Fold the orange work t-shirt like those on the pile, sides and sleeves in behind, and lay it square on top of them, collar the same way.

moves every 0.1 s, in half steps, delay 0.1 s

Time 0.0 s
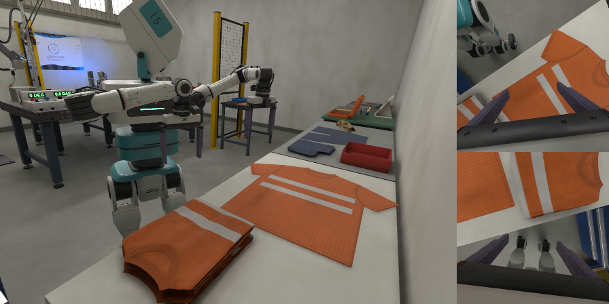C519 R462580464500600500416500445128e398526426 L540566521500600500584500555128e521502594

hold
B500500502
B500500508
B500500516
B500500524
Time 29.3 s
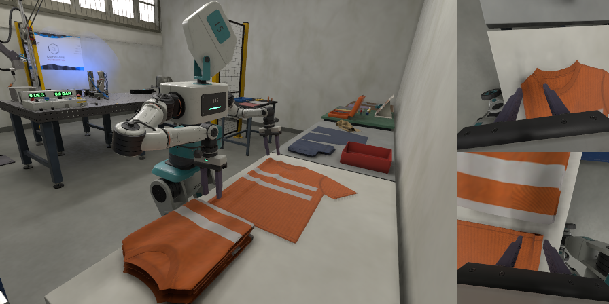C519 R492616466509599494416511553056e433544416 L577616599522597487582474448057e516568665

R520452488503500504500e512474498 L518454486504500507500
R529458482e514480499 L530458479506500511500
R534466479503500504500 L534466479507500513500
R534474479502500502503 L534474479506502511503
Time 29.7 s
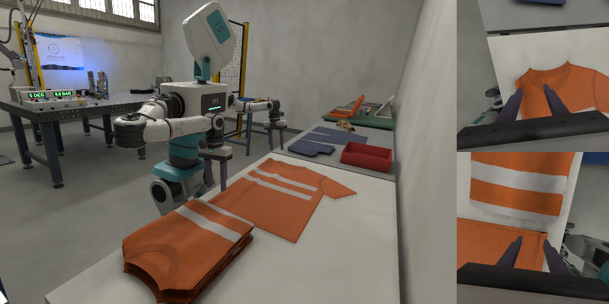C519 R498607462507600496416508553056e436540416 L582607596514598491583483447057e532553664

R534480479500500502500 L534478479506502507500
R537482474500500502500 L539480480506498507500e557338461
R545484470500500502500 L546484474506498509500
R549488469500500502500 L548488467504500511500
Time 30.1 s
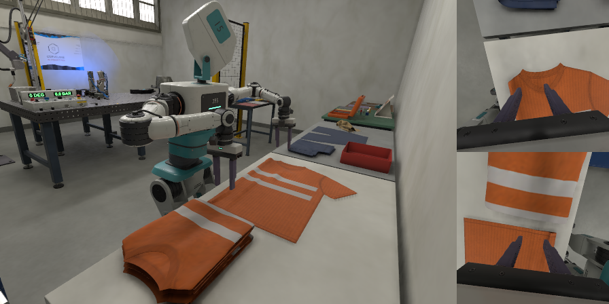C519 R506602457505600497416506553059e441538416 L591603591508600496584491447060e546519655

R552494467502500502500 L552492465504502507500
R554498466502500502500 L553496462503502504500
R554500466501500504500 L555498462501500504500
R556500464501500504500 L556500464
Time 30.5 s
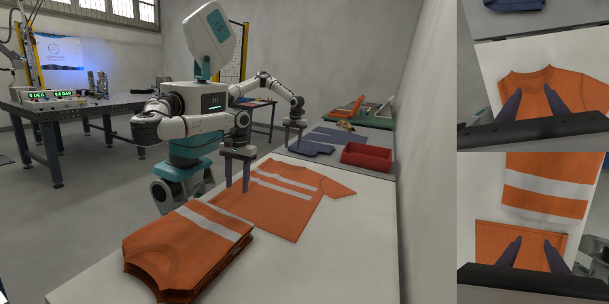C519 R518602449502600498416503554059e449538417 L603602583502600499584497446060e557508638

R556500464 L554502466500500502500
R550500467500500500500 L550500467
R543500473500500500500 L545500470502500502500
R536500476500500500500 L536500476
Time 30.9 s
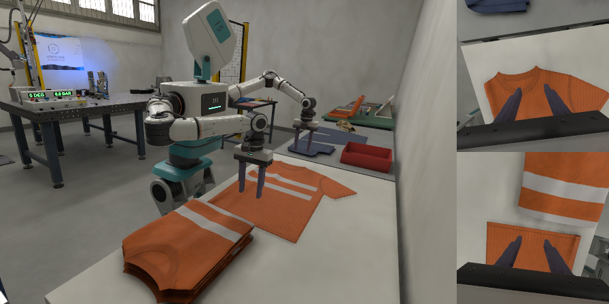C519 R529602442500600499416501554059e457539419 L614602575500600500584500446060e564508625

R527500482500500500500 L527500484
R518498488500500500500 L518498490
R509498494500500500500 L509498494
hold
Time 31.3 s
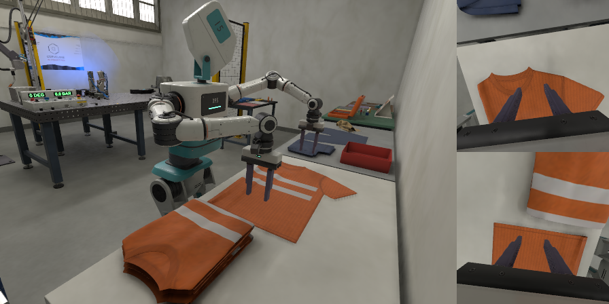C519 R533602439500600500416500554059e461539420 L618602573500600500584500446060e566508620

hold
hold
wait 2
L502500502
hold
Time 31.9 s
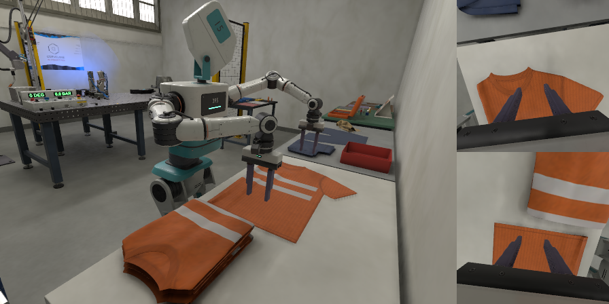C519 R533602439500600500416500554059e461539420 L618602573500600500584500446060e566508620

hold
hold
L500500502
L501496506
L504492511500496500500
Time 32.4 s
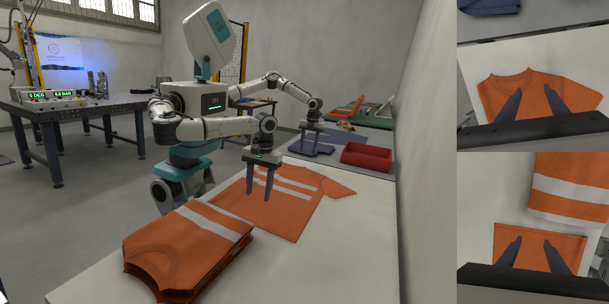C519 R533602439500600500416500554059e461539420 L619601573500600500584500447060e566508621

L508486519500492498500
L512478528497490496500
L514472536497488496500e486490523
L515470542497486496500e485488524
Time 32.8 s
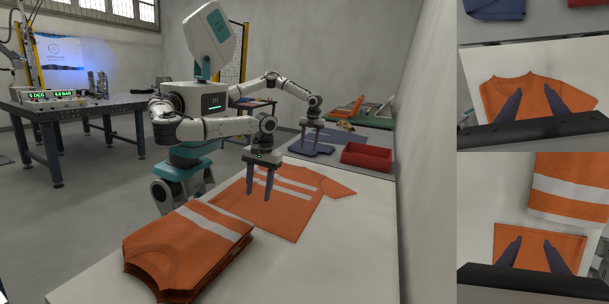C519 R533602439500600500416500554059e461539420 L621597579502600499588497453060e563507625

L516466548495482497500e480488533
L513464554495480497500e477490537
L511462561493478497500e474492542
L509462562491476498500e471496547
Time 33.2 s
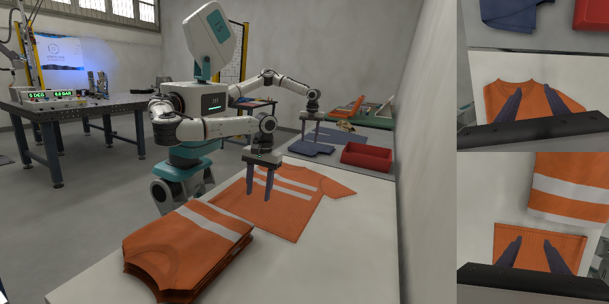C519 R533602439500600500416500554059e461539420 L624589591505600495594493467060e558505634

L505464562489476498500e469502549
L501470563487474499500e466506550
L495474562486474501500e464510551
L489478557484474503500e466516550
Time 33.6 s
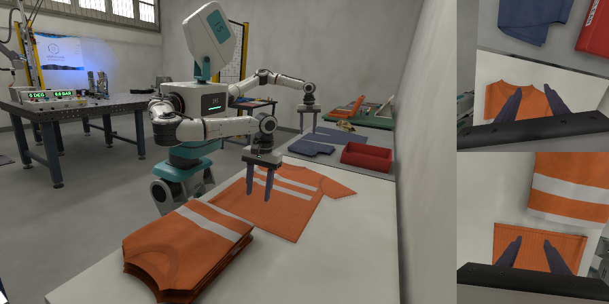C519 R533602439500600500416500554059e461539420 L624582605508599486599490487060e551506645

L488486550480474504500e465522548
L484494542478476504500e467534548
L480500531477478507500e469544545
L479506519475480509500e473548538
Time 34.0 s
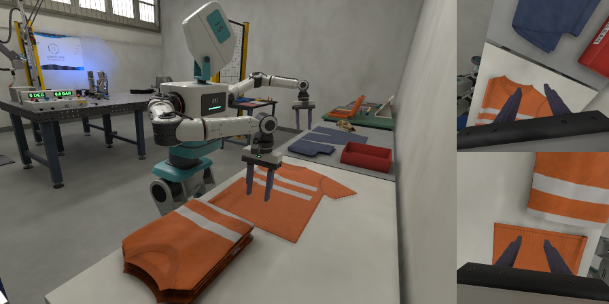C519 R533602439500600500416500554059e461539420 L621580614509595471599493507060e543514656

L478512504473484510500e480552531
L480514490472488512500e485558524
L479518478472490512500e490562519
L482524471476496511500e500562508
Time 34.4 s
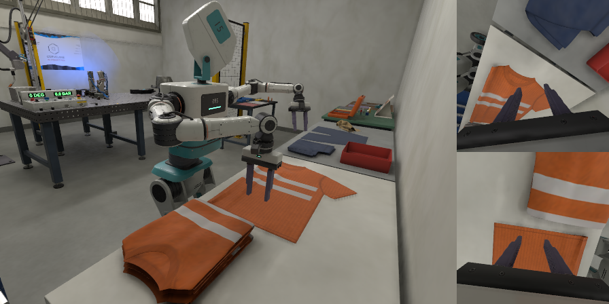C519 R533602439500600500416500554059e461539420 L616583613505587452598504518060e539527662

Re500496500 L484530462480502510500e506568499
L486540460486506509500e513570493
L491546459491512506500e523566481
R500502500 L495552454499518504500e529558472
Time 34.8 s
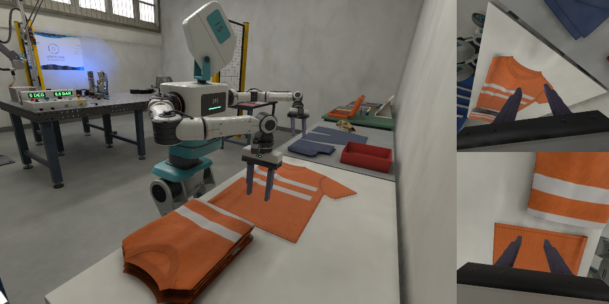C519 R533601439500600500416500554059e461538420 L613591604497581441598513513060e542542660

L496556452506522501500e535552464
L500552451510524498500e538548457
L502546451514526497500e541538451
L506538450517530494500e544526446
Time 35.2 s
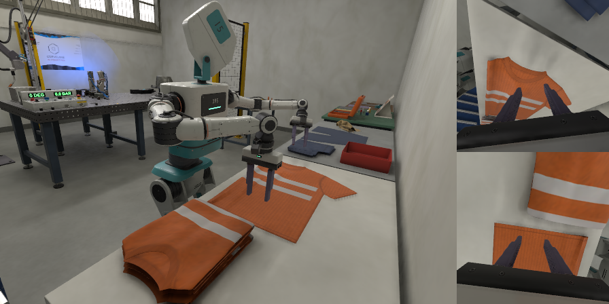C519 R534602439500600500416500554059e461538420 L613603593487585449599512495060e551552651

L512528449519530492500e543520442
L514516448518528490500e541512442
L516506450520528490500e539496443
L519496455520526488500
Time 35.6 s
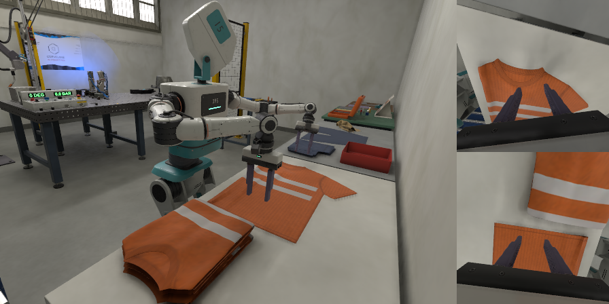C519 R534602439500600500416500554059e461538420 L616607582482592465596508474060e560555637

L522488459519524486500
L521482463519522486500
L522476467519520486500e527480452
L523474471519518486500e522472459
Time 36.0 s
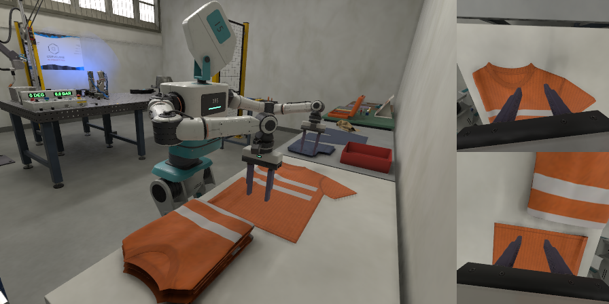C519 R534602439500600500416500554059e461538420 L621603574488598482591504458060e567552626

L521472475518516486500
L520472479514512487500
L517474484512510489500
L514478489511508492500
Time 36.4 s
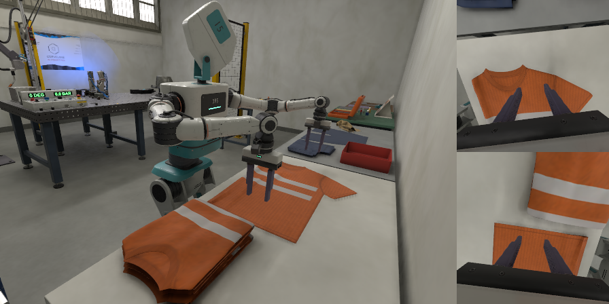C519 R534602439500600500416500554059e461538420 L625597569496600495586501449060e571547618

L510482490509506492500
L507488494507504494500
L504494497
hold
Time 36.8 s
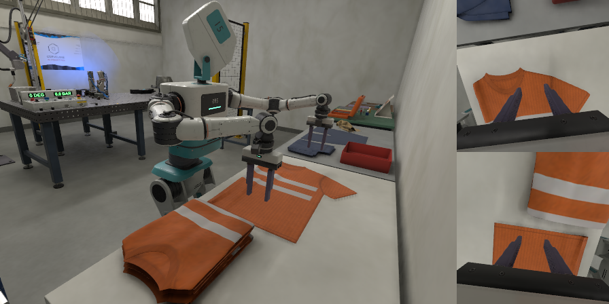C519 R534602439500600500416500554059e461538420 L627594567500600500584500447060e572545615

hold
hold
R505504497 L500506500
R511510494 L502514498
R519516492 L502526498
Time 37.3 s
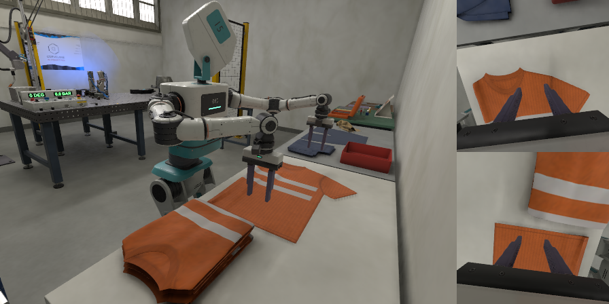C519 R535603439500600500416500554059e462539420 L627596567500600500585500447060e572546615

R524522489 L500536500e497508507
R528528486 L502544500
R525534484 L502548500
R522536487 L502550498500502498500
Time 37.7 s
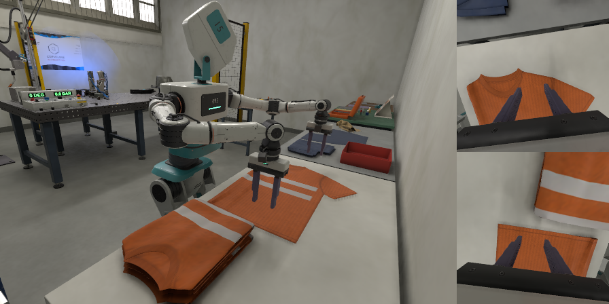C519 R540609436500600500416500554059e466541422 L627605567500600500585500447060e571549615

R518536490 L502550498
R513538493 L502548498
R507540496 L502550500
R505542497 L502550500
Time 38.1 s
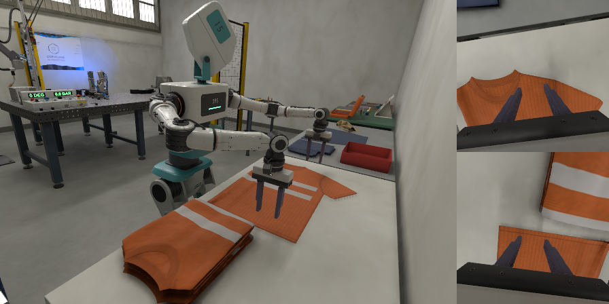C519 R543617434500600500416500554059e469545424 L628616567500600500584500446060e570553615

R504542497 L502548498
R502540498 L502544498
R502534500 L502538498
R500526500 L502528500
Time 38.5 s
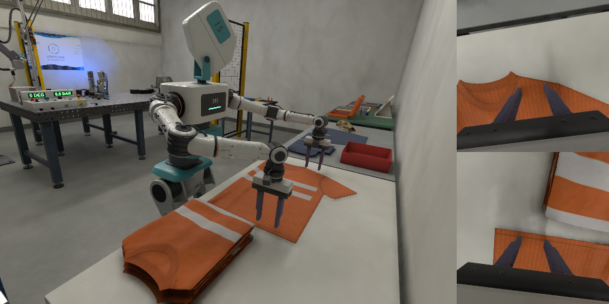C519 R544626434500600500416500554059e470549425 L628626566500600500584500446060e569557614

R500518500 L502518500
R500514500 L500514500
R500512500 L500512500
R500508500 L500508500
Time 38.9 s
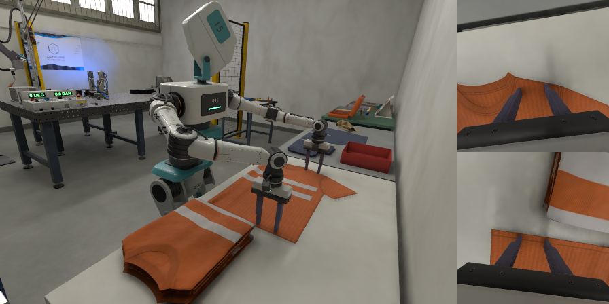C519 R544630434500600500416500554059e470550425 L628630566500600500584500446060e569559613

R500506500 L500506500
R500506502 L500506500
hold
R500506500
hold
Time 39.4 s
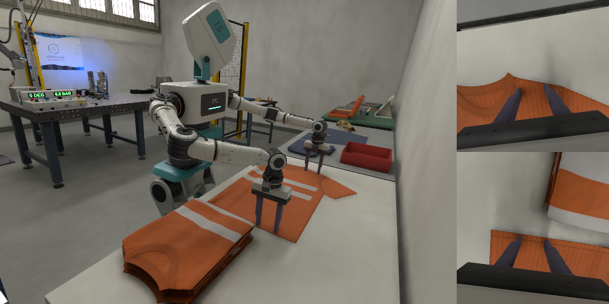C519 R544630434500600500416500554059e470550425 L628630566500600500584500446060e569559613

hold
R500506500500500500490 L502504500500500500490
R500506500500500500490 L502504500500500500490
R500506500500500500490 L500504500500500500490
hold
R500506500500500500490
R500506500500500500503 L502504500500500500503
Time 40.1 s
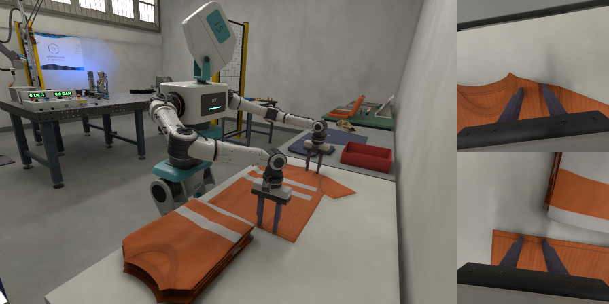C519 R544630434500600500416500554050e470550426 L628630566500600500584500446050e569559613

R500506500500500500494 L502504500500500500494
L500504500500500500490
L500504500500500500490
R498506500500500500495
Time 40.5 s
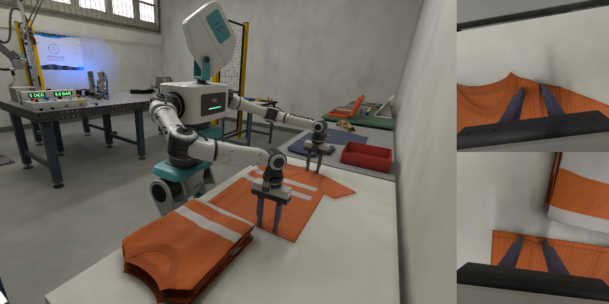C519 R544630434500600500416500553046e470550426 L628630566500600500584500446043e569559613

R498506500500500500497 L502504500500498500503
hold
L500504500500500500500
R498506500500500502490 L500504500500500500490
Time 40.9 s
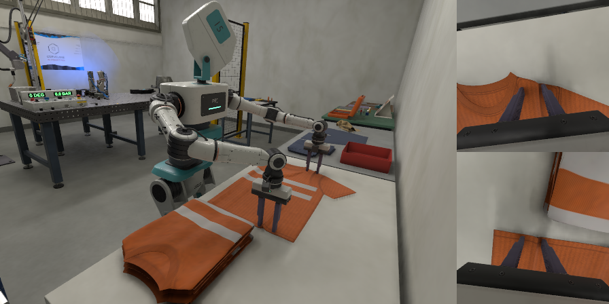C519 R544630434500600500416501553044e470550425 L628630566500600500584500446046e569559613

L500504500500500500490
R500506500500500500504 L500504500500500500490
hold
L502504500500500500503
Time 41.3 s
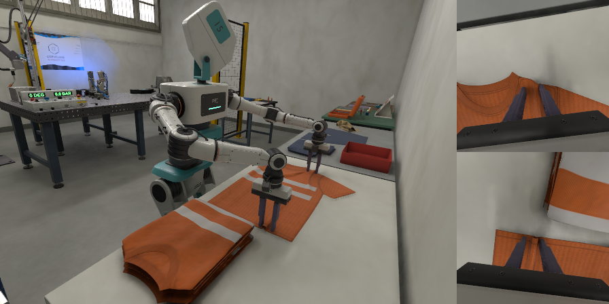C519 R544630434500600500416500553039e470550426 L628630566500600500584500446036e569559613

hold
R500506500500500500490 L500504500500500500494
R500506500500500500490
R498506500500500500490 L500504500500500500494
hold
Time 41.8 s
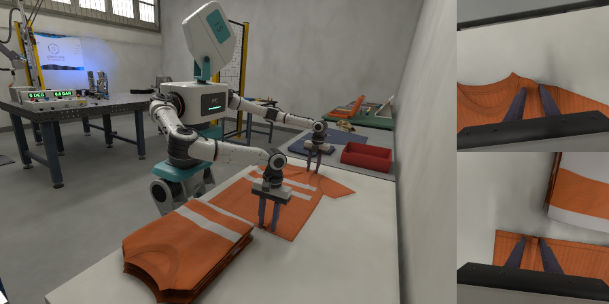C519 R544630434500600499415501553029e470550425 L628630566500600500584500446036e569559613

hold
hold
R500506498502500502493 L502504502500500500492
hold
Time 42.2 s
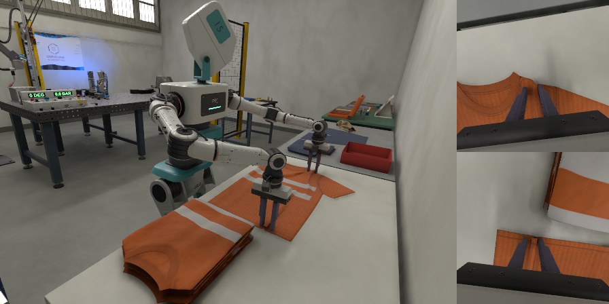C519 R544630434500600500415501553029e470550426 L628630566500600500584500446023e569559613

hold
R498506498498500500504
hold
hold
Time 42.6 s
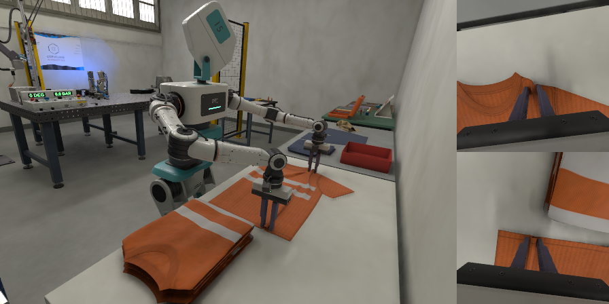C519 R544630434500600500415500553023e470550426 L628630566500600499584500446023e569559613

L500504500500498500503
R498506500500500500491 L500504500500498500493
hold
hold
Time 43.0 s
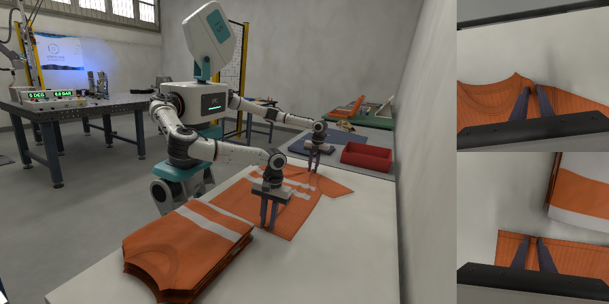C519 R544630434501600499415501553023e470550425 L628630566500600499584500446023e569559613

L500504500500500500490
L500504500500500500490
R500506498500502502503
R500506498500502502495 L502504502500500500494
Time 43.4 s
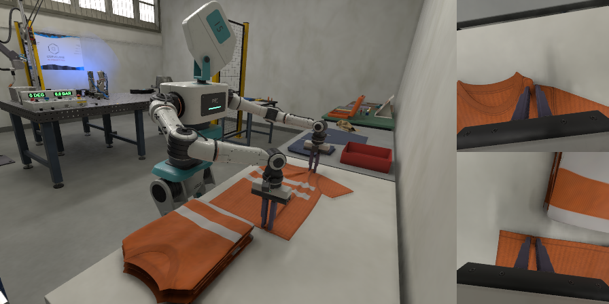C519 R544630434500600500415501553015e470550426 L628630566500600499584500446016e569559613

R500506498500500500500
R500506498500500500495 L500504500502500500494
hold
hold
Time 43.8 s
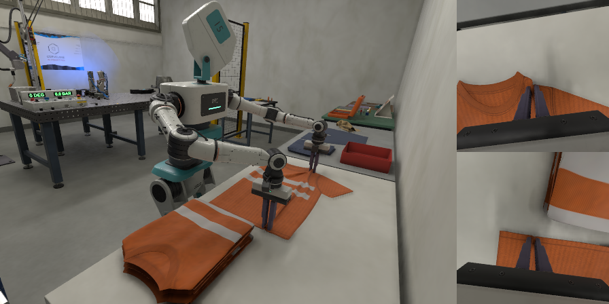C519 R544630434500600500416500554011e470550426 L628630566500600500584500446010e569559613

hold
R498506500500500500495 L500504500500500500495
L500504500500500500495
L500504500500500500495
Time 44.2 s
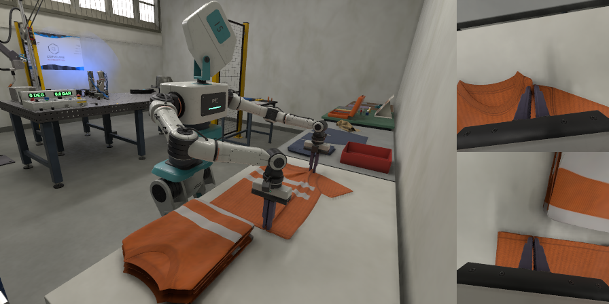C519 R544630434500600500416500554004e470550425 L628630566500600500584500446010e569559613

hold
hold
hold
hold
L500504502500500500490
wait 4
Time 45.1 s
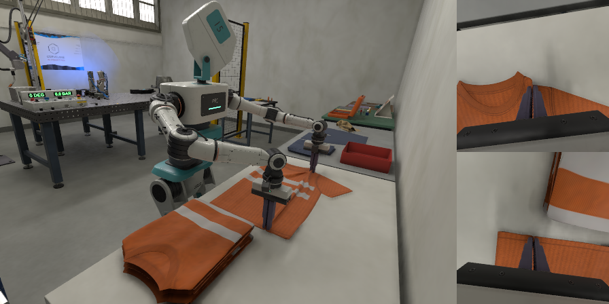C519 R544630434500600500416501554004e470550425 L628630566501600499584499446004e569559613

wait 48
R498500500 L500500502
R498496500 L500494502
R498488500 L498486502
R496480501 L496480503
R494474501 L497474505
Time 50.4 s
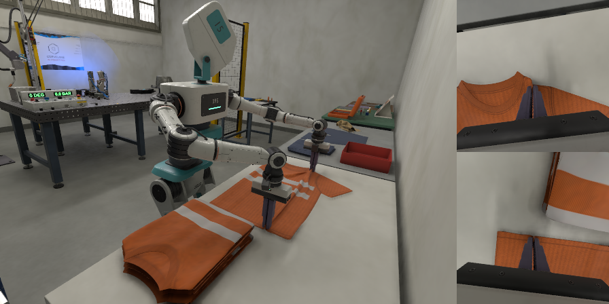C519 R543628434500600500416500554004e469549425 L628627567501600500584499446004e569558614

R495470503 L495470505
R493466504 L493466506
R491462504 L491464506
R489458506 L489458508
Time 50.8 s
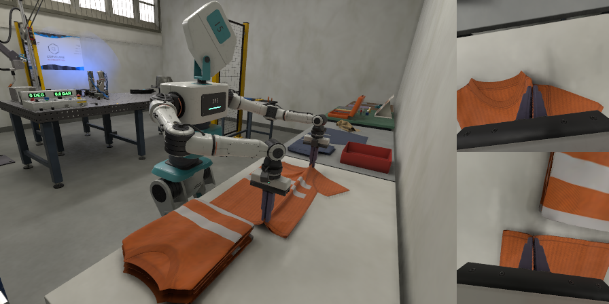C519 R542620435500600500416501554004e467546423 L626620568501600500584499446004e569556617

R488454509 L488454509e502478518
R485454507 L486454509
R483456508 L486456511
R484456510 L484456512498500500500
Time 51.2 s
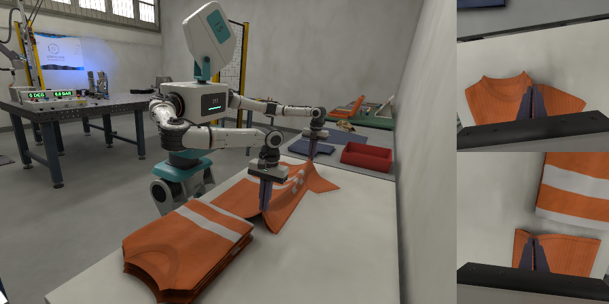C519 R538610437501600500416501554004e464542422 L623610570501600500584499446004e569552622

R482456512500500500500 L482456512498500498500
R481456514 L481456514499500496500
R477456515500500500500 L479456515
R477458515 L479458515498500498500
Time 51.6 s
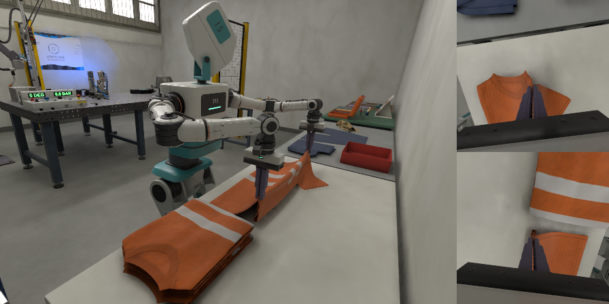C519 R534600440501600499416501554004e461538420 L619600573503600499584497446004e567549628

R476460513500500500500 L477460515498500498500
R475460516e482478493 L475460516498500498500
R475460516498500498500 L475460516498500498500
R473464516 L473464518497500496500
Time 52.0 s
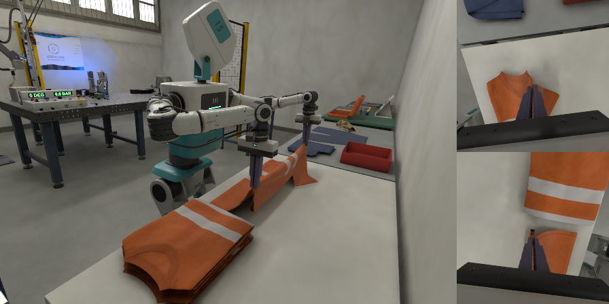C519 R529591443502600498416503554004e457534419 L613591576505600497584494446004e564545634

R473464518 L473466518
R473464518500500500500 L473464518497500496500
R471464518500500498500 L471464518497500496500
R469466519 L469466519497500496500
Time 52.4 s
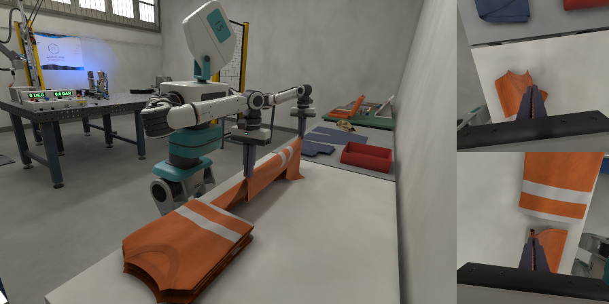C519 R522583447504600498416504554004e453531418 L607583580508600495584490446004e561543641

R468468521500500500500 L468468521497500496500
R468470521498500498500 L468468521497500496500
R466470521 L468470521497500496500
R466472521 L466472523497500496500
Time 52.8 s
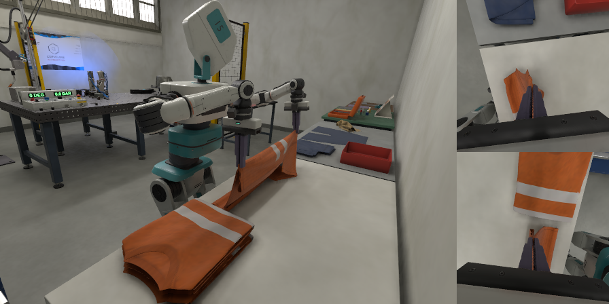C519 R515576452505600497416506554004e449529417 L600576585511599492583486447004e555540648

R466474521500500500500 L466474523497500496500
R464476522 L466476521497500496500
R464478522500500498500 L464478522497500496500
R466480521 L466480521
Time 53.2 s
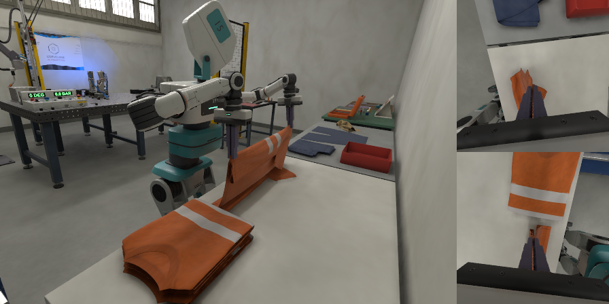C519 R507571457506600496416507554004e445526417 L592571590515598491583483447004e548536655

R468482521 L470482521498500498500
R473486518500500500500 L473486518497500496500
R477488515 L475488517
R478490513e488490500 L479490515500500498500
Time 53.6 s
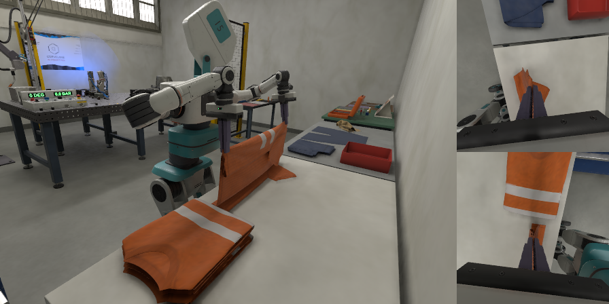C519 R501567461507600496416508554004e443525417 L586567594517598489583480447004e541533661

R482494512498498500500e492488502 L484492512
R488496509 L488494509
R491496506500500500500 L491496506498500498500
R495498503 L495498503
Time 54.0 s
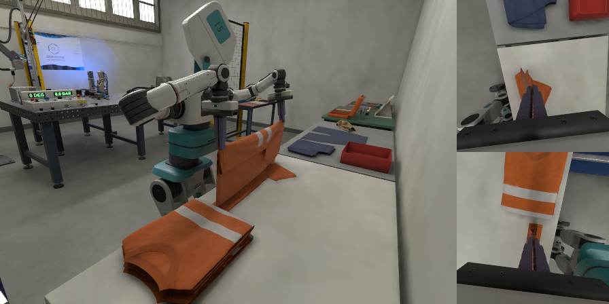C519 R498566463507600495416509553004e441523417 L583566596518598488582479447004e538532663

L498500500500500500500
L500500500
hold
hold
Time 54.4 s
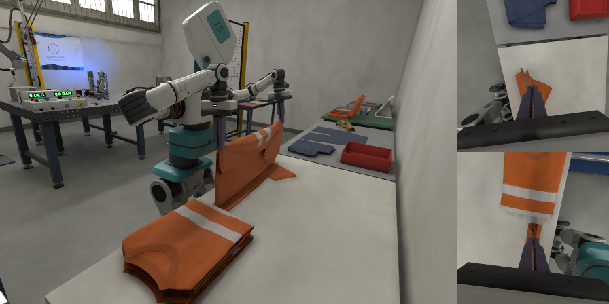C519 R498566463507600495416509553004e441523417 L582566596517598489582479447004e538532663

hold
hold
hold
hold
hold
